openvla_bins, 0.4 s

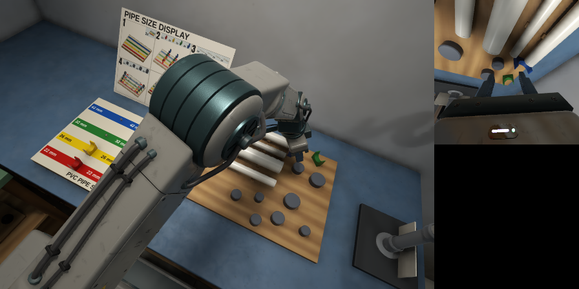R 248 17 729, 36 48 80, -12 -83 55, 54. Base. Camera 1493, 9 -55 -83

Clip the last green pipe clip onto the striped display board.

195 128 141 132 130 105 124 128 128 128
